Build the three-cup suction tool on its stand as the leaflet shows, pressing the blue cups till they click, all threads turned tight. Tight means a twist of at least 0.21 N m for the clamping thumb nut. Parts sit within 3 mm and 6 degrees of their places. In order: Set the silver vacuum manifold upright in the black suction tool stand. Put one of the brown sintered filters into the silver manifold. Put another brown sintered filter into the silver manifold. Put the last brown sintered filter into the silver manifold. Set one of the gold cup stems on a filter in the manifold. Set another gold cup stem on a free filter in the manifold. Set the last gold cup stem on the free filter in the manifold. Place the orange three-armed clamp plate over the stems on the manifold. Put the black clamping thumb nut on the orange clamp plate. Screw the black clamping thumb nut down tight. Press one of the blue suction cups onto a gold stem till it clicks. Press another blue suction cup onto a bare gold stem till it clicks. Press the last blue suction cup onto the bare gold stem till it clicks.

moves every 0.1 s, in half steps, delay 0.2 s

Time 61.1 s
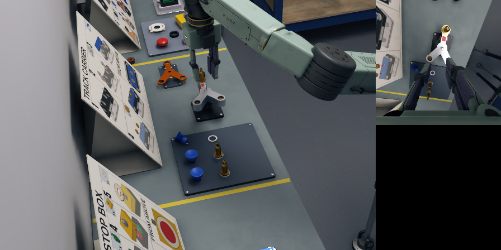C542 R491699511500600500592500538035e558662451

R512532405
R513534409
R512538416
R510540424
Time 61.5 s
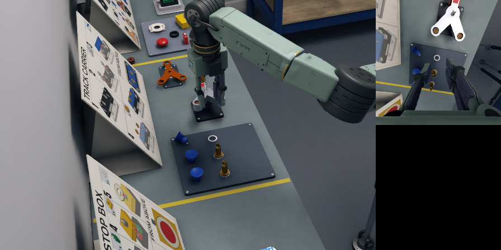C542 R494706490500600500592500538035e568667439

R507538445
R506530471
R501516488
hold
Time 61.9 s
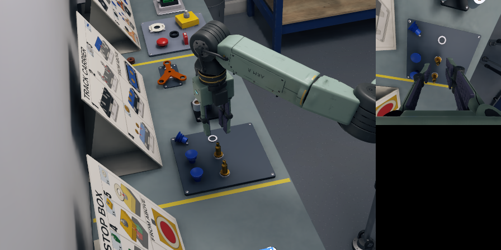C542 R496714476500600500592500538035e574672433

R500500500
hold
R500502500500500500488
R500516500
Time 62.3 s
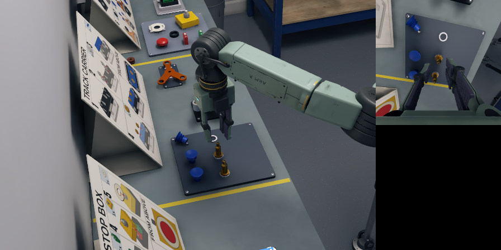C542 R497715476500600500592500538035e574673432

R501532502
R501540502
R501542502
R502536499
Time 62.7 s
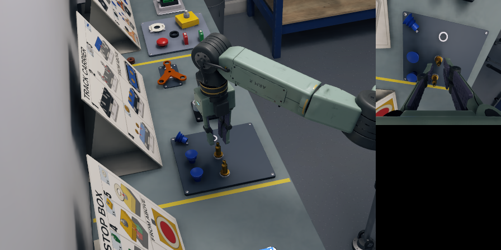C542 R497721476500600500592500538023e574675431

R502530499
R500518500
hold
hold
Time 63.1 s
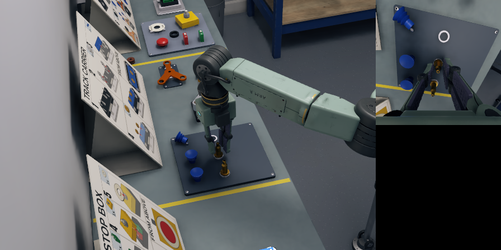C542 R497727476500600500592500538023e574678430

R500498500498500501478
hold
R500500500
hold
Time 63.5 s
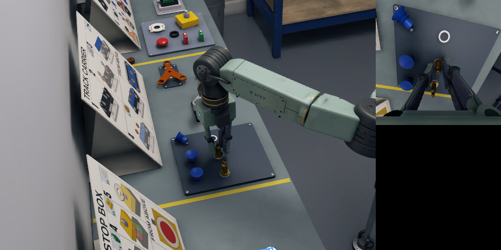C542 R497727476500600499592500538015e574678430

hold
hold
hold
hold
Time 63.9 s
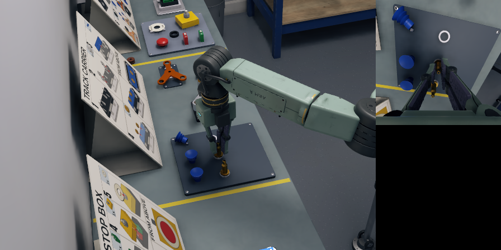C542 R497727476500600499592500538012e574678430

R500490500
R501478502
R502466513
R502460526
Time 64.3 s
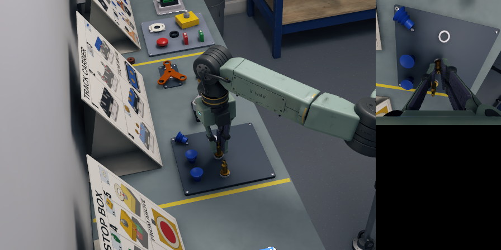C542 R497725476500600499592500538011e574677431

R504450545
R506442562
R507440574
R506448581
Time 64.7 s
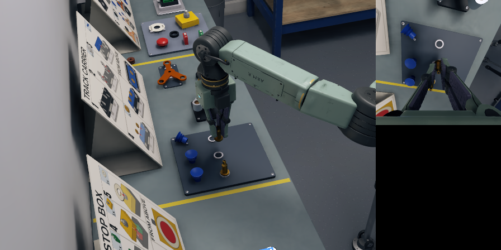C542 R498714485500600499592501538011e571671435

R507456588
R508466590
R508480590
R508494581
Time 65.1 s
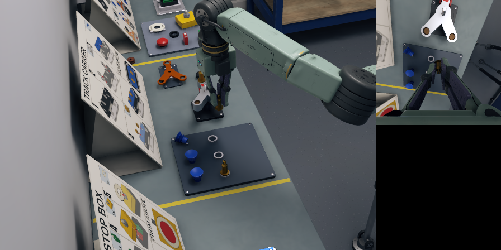C542 R499705503500600499592501538011e564664444

R505510555
R503518530
R501514511
hold
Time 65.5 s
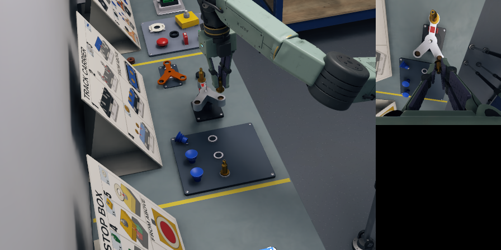C542 R501706516500600499592500538011e559663450

hold
R500510500
R500520500502500499500
R499522498
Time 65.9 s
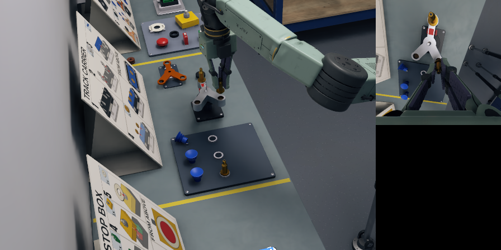C542 R501707517500600499592500538011e558663450

R499518498
R500516500
R501514502
R500510500
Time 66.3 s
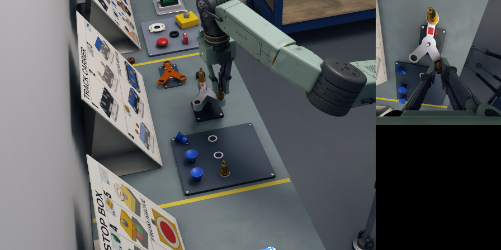C542 R500711516500600500592500538011e558666449

hold
hold
R500502500500500500510
R500502500500500500509
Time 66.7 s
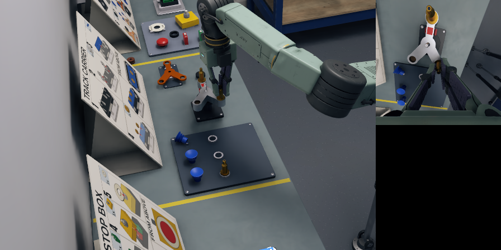C542 R500713516500600500592500538011e558666448

hold
hold
hold
hold
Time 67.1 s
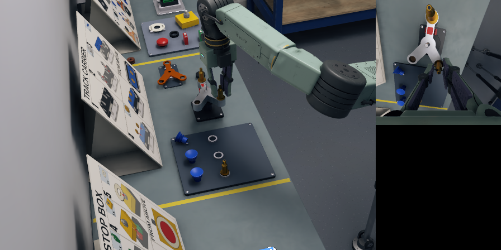C542 R500713516500600500592500538021e558666448

R500490500500500500514
R500472500
R499452494
R500434482
R499436458
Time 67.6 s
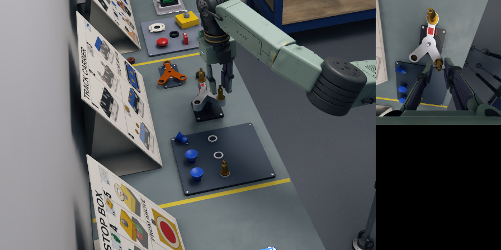C542 R500707516500600500592500538034e559664449

R500454431
R500476409
R498498401
R498514396
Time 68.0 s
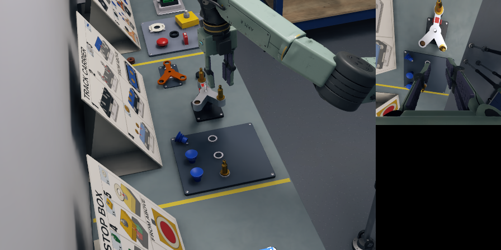C542 R500697500500600501592500538035e565661445

R500526395
R499534398
R499540402
R499546407
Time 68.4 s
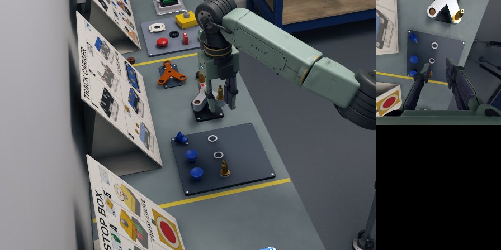C542 R500702480500600501592500538035e574667435

R498550414
R499546434
R499540458
R501526479
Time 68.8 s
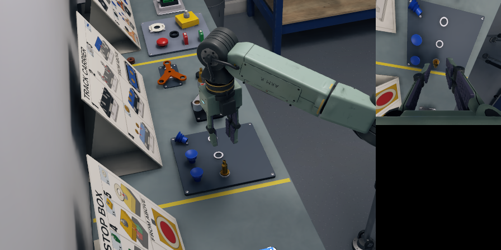C542 R500712462500600501592499538035e580674428

R501512493
hold
hold
R500516500498498501488
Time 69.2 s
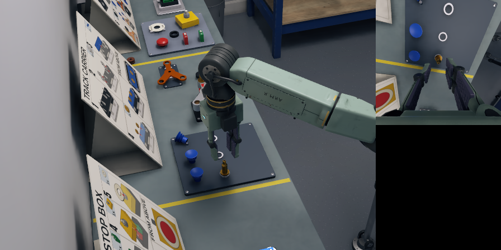C542 R500715459500600500592500538035e581676427

R500532500
R500540500500500500500
R499540503
R500536500
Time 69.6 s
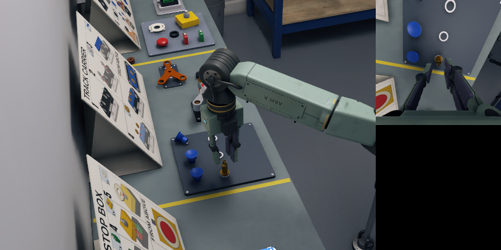C542 R500721459500600500592500539022e582678426

R500530500
R500518500
hold
hold
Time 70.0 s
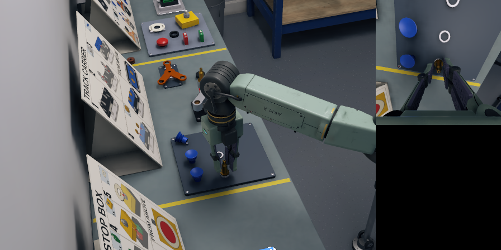C542 R500727460500600500592500539023e582681425

R500498500500500500478
hold
hold
hold
hold
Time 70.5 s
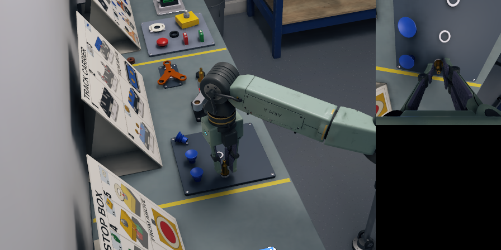C542 R500727459500600500592500539013e582681425

hold
hold
hold
hold
